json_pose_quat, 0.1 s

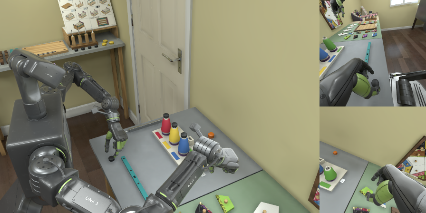R 595 -236 194, -4 30 -95, 99 13 0, 23, tips 15 20 124, 15 73 125, 7 43 74, -10 40 66, -22 39 59. L 253 137 43, -41 -23 -88, -51 86 1, 25, tips 15 -19 125, 15 -74 125, 6 -44 74, -10 -40 66, -22 -39 59. Base. Camera 196 -945 978, 22 81 -55, 96 -28 -3
{"right": {"position": [0.595, -0.236, 0.194], "rotation": [0.115, -0.650, -0.744, -0.104], "gripper": 0.023, "thumb": [0.015, 0.020, 0.124], "index": [0.015, 0.073, 0.125], "middle": [0.007, 0.043, 0.074], "ring": [-0.010, 0.040, 0.066], "little": [-0.022, 0.039, 0.059]}, "left": {"position": [0.253, 0.137, 0.043], "rotation": [0.235, 0.256, -0.936, 0.059], "gripper": 0.025, "thumb": [0.015, -0.019, 0.125], "index": [0.015, -0.074, 0.125], "middle": [0.006, -0.044, 0.074], "ring": [-0.010, -0.040, 0.066], "little": [-0.022, -0.039, 0.059]}, "base": [0.000, 0.000, 0.000]}

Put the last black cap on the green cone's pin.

{"right": {"gripper": 0.024, "thumb": [0.016, 0.020, 0.124], "little": [-0.021, 0.039, 0.060]}, "left": {"position": [0.253, 0.136, 0.041], "rotation": [0.234, 0.256, -0.936, 0.058], "middle": [0.006, -0.043, 0.073], "little": [-0.021, -0.039, 0.059]}}
